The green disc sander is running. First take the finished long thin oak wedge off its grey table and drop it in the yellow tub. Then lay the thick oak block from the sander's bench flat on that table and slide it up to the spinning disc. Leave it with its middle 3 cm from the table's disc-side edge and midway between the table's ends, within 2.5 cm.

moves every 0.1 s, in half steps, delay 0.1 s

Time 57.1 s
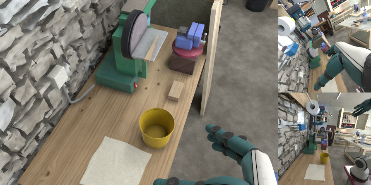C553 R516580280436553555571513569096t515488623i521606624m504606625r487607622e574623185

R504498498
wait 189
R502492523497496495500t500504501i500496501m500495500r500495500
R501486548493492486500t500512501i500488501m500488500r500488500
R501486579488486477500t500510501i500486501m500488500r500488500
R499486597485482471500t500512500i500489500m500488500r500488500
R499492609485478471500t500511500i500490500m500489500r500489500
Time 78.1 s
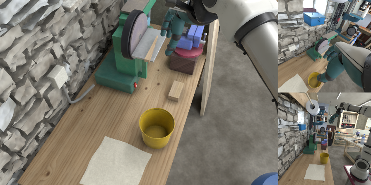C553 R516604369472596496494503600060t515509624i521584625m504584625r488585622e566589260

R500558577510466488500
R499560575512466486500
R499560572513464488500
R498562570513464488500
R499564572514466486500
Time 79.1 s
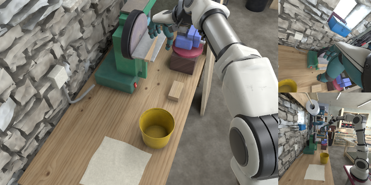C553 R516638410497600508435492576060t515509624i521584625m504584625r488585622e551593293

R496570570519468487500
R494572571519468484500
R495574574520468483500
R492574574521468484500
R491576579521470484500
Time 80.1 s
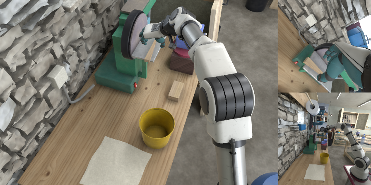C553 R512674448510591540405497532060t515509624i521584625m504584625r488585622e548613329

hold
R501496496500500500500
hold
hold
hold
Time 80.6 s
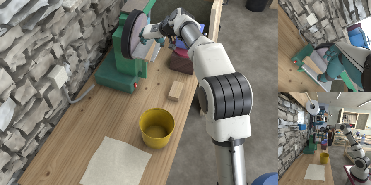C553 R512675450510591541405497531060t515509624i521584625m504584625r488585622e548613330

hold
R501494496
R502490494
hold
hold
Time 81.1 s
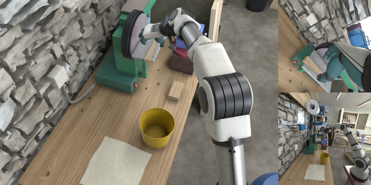C553 R512675449510591541405497531060t515509624i521584625m504584625r488585622e548613329

hold
hold
hold
hold
hold
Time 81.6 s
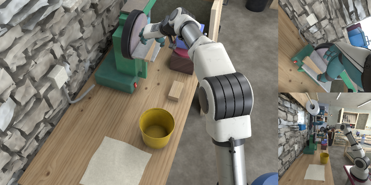C553 R512675449510591541405497531060t515509624i521584625m504584625r488585622e548613329

hold
hold
hold
hold
hold
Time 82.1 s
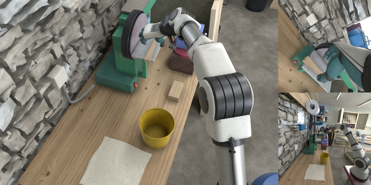C553 R512675449510591541405497531060t515509624i521584625m504584625r488585622e548613329

hold
hold
hold
hold
hold
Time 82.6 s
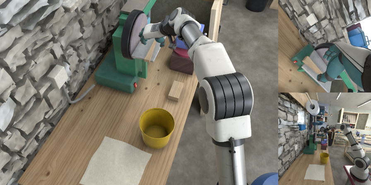C553 R512675449510591541405497531060t515509624i521584625m504584625r488585622e548613329

hold
hold
hold
hold
hold
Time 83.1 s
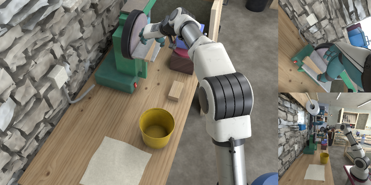C553 R512675449510591541405497531060t515509624i521584625m504584625r488585622e548613329

hold
hold
hold
hold
hold
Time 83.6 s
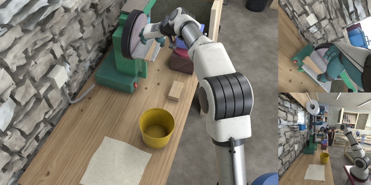C553 R512675449510591541405497531060t515509624i521584625m504584625r488585622e548613329

hold
hold
hold
hold
hold
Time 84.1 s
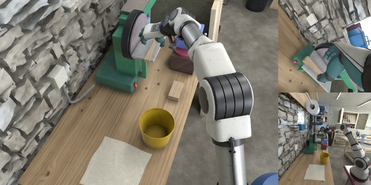C553 R512675449510591541405497531060t515509624i521584625m504584625r488585622e548613329

hold
hold
hold
hold
hold
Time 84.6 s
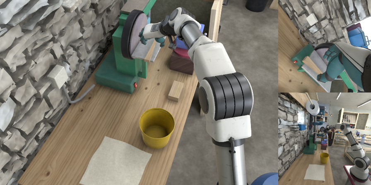C553 R512675449510591541405497531060t515509624i521584625m504584625r488585622e548613329

hold
hold
hold
hold
hold
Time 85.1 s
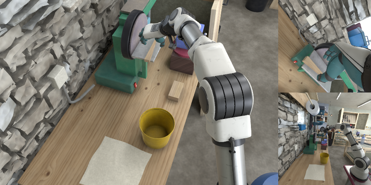C553 R512675449510591541405497531060t515509624i521584625m504584625r488585622e548613329

R501498498t500502500i500499500m500499500r500499500
R498512509t500506500i500495500m500495500r500495500
R495528522
R489546535500498500500t500505500i500495500m500495500r500495500
R488556539t500504500i500495500m500496500r500495500
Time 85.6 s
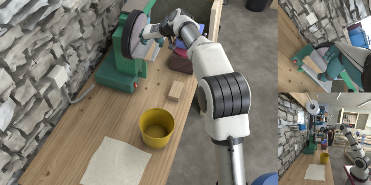C553 R511678452510591541405497531051t515514624i521580625m504580625r488581622e547615332

R494556529t500509499i500495500
R498550514t500502500i500498500m500498500r500498500
R502534501t501513498i500492499m500495499
R503522497t500497500i500501500m500499500
R503508497m500501500
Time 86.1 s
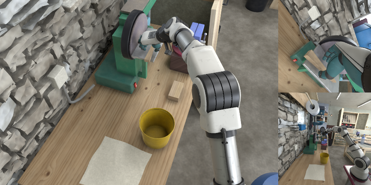C553 R509691458510591541405497530037t515522624i521574625m504575625r488576622e547623340

hold
hold
hold
hold
Ri501503500
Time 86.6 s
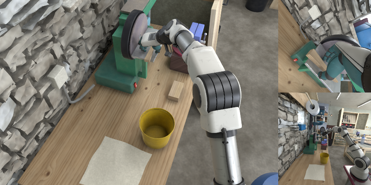C553 R510693458510591541405497530042t515518624i521574625m504576625r488576622e547623340

hold
hold
Ri500502501
hold
Ri500502501
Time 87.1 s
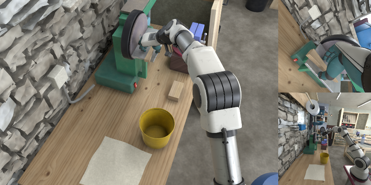C553 R510693458510591541405497530043t515518624i521576625m504576625r488576622e547623340

hold
Rt500505500i500495500m500495500r500494500
Rt500511500i500488500m500489500r500488500
Rt500511500i500487499m500489500r500488500
R504500498t500510500i500486499m500488500r500487500
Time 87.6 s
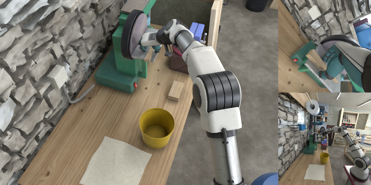C553 R509693458510591541405497530034t515522624i521572626m504571625r488570622e547623340

Rt500509500i500494499m500490500r500494500
Rt500508500i501496500m500495500r500494500
Rt500499500i501499500m500500499r500496500
Rt500503498i500496499m500499499
Rt501509496i500493497m500496498
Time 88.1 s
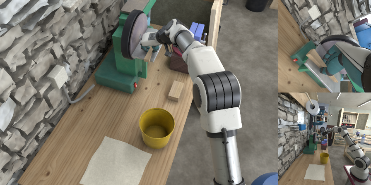C553 R510692458510591541405497530015t515532625i521562626m504561626r488557622e547623340

Rt501513496i500492498
R503498497t501511497i500493498
R504490495t501511497i500492498m500496499
R507480495t501512497m500495499r500499500
R508466494t501510498
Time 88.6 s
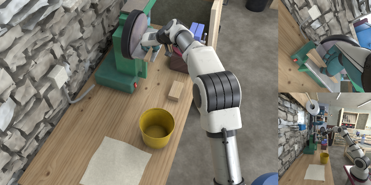C553 R510692458510591541405497530013t515532624i521561625m504560625r488556622e547623340

R510458495t500508498i499494498m501496498
R507460495
R507470495
Ri500495499m500497499
hold
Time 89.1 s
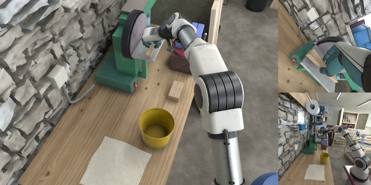C553 R511685458510591541405497530013t515531624i521560625m504559625r488555622e548621338

hold
hold
hold
hold
hold
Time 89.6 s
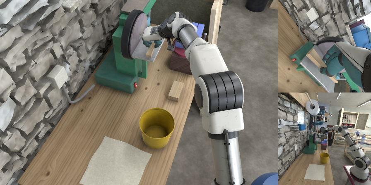C553 R512684458510591541405497530013t515532624i521560626m504560625r488555622e548621338

hold
hold
hold
hold
hold
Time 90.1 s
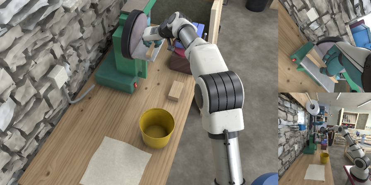C553 R512684458510591541405497530013t515532624i521560626m504560625r488555622e548621338

hold
hold
hold
hold
hold
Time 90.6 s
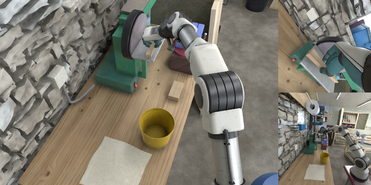C553 R512684458510591541405497530013t515532624i521560626m504560625r488555622e548621338

hold
hold
hold
hold
hold
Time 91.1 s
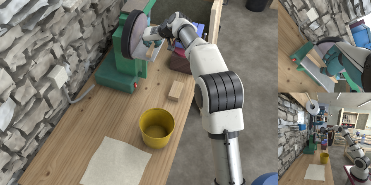C553 R512684458510591541405497530013t515532624i521560626m504560625r488555622e548621338

hold
hold
hold
hold
hold
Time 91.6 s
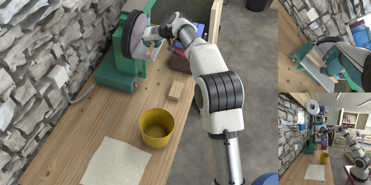C553 R512684458510591541405497530013t515532624i521560626m504560625r488555622e548621338

hold
Rt501509498
hold
hold
hold
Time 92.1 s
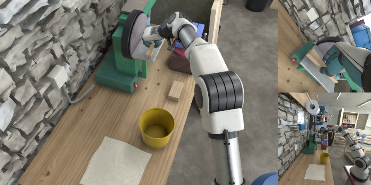C553 R512684458510591541405497530013t516532624i521561626m504560625r488555622e548621338

hold
hold
hold
hold
hold
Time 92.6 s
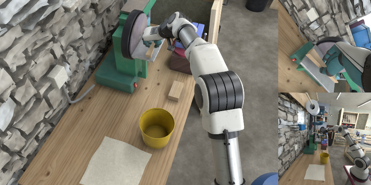C553 R512684458510591541405497530013t516532624i521561626m504560625r488555622e548621338

hold
hold
hold
hold
hold
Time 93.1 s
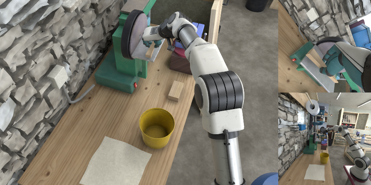C553 R512684458510591541405497530013t516532624i521561626m504560625r488555622e548621338

hold
R504490477498506506500
R506484456492512512500
R509476434489516517500
R509478421485520521500
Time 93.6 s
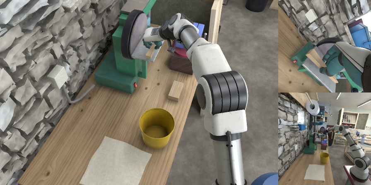C553 R512683453508592538406494534013t516532624i521561626m504560625r488555622e549617334

R510480414482524524500
R509486416482524524500t501510497i499493498
R508498423482524524500t501512496i499492497
R508508423481524526500t501510497i500493498
R506518429482522524500t501509497
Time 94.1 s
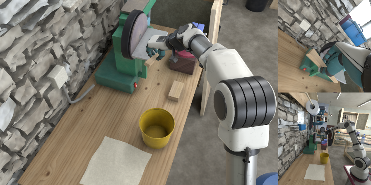C553 R513681433495597524418482554013t516532624i520560626m504560625r488555622e554605318

R507526433482522524500t501508498i500494498
R503534434482524524500
R504540437482524524500m500497499
R501542438482522524500t501509497
R502546439482524524500
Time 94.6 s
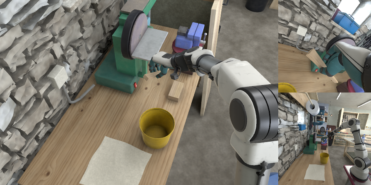C553 R513689416477597512436476573013t516531624i521560625m504559625r488555622e558599309

R501546438482524524500
R501548438482524524500
R502554436481524526500
R499558439482522524500
R500570442483522523500
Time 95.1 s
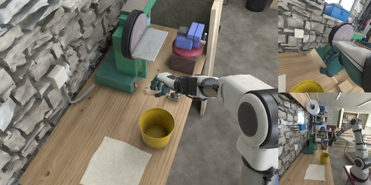C553 R513702400458591504459477588013t516532624i521560625m504559625r488555622e561598306

R502580449486518520500
R501588459489514517500
R502588473491510511500
R500590484e491548579
R501588493499502502500e489554580
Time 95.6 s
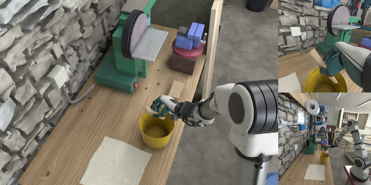C553 R512723389444583501476482595013t516532624i521560625m504559625r488555622e559604317

R503586497e488560579
R501584496e486562575
R500568497e489554562
R501548498e492542543
R501522498e496522523
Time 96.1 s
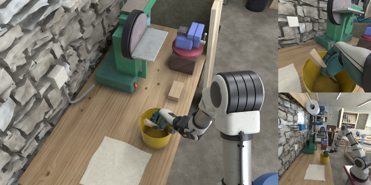C553 R512746388444583501477483596013t516532624i521560625m504559625r488555622e556618336

hold
hold
hold
hold
hold
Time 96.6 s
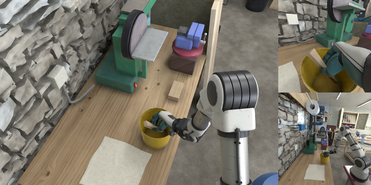C553 R512749388444583501477483596013t516532624i521560625m504559625r488555622e556621339

hold
hold
hold
hold
hold
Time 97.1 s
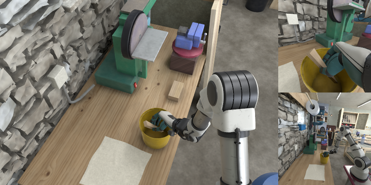C553 R512749388444583501477483596013t516532624i521560625m504559625r488555622e556621339

hold
hold
hold
Rt500508498
hold
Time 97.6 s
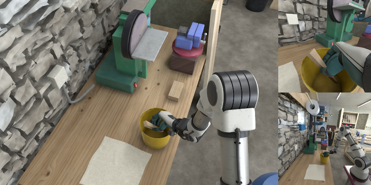C553 R512749388444583501477483596013t516532624i521560625m504559625r488555622e556621339

hold
hold
hold
hold
hold
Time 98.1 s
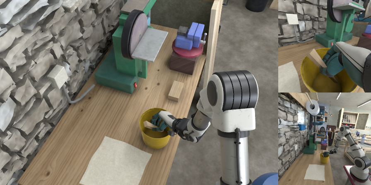C553 R512749388444583501477483596013t515531624i521560625m504559625r488555622e556621339

hold
hold
hold
hold
hold
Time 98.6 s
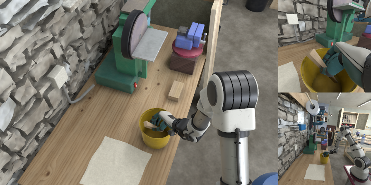C553 R512749388444583501477483596013t515531624i521560625m504559625r488555622e556621339

R501494498t500506499i500496499m500498499
R501488498t500501500i500499500m500499500
R504468498503498497500t500499500i500502500m500502500r500502500
R508444497505496494500t500497500i500504500m500504500r500504500
R513416503509490489500t500494500i500508500m500509500r500509500
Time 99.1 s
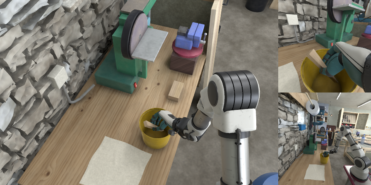C553 R512746388444583501476483596016t515530624i521561626m504560626r488555622e556619337

R520402514511486483500t500482500i500519500m500516500r500524500e519436422
R529424537515482479500t500472500i500528500m500529500r500531500e521458447
R535452561518478476500t500469500i500534499m500535500r500539499e518486482
R537482576519478474500t500477499i500525498m500528499r500528499e512510513
R539494581519478474500t500486498i500513498m500515499r500516499
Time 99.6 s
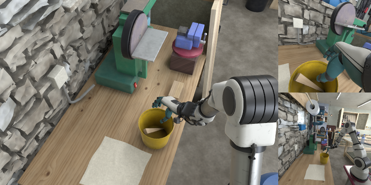C553 R518729396457590504461477589075t515502625i521593626m504592626r487591623e560607323

R536500584519478474500
R538502585519478474500
R538502582519478474500
R539504583519478474500
R538508579519478474500
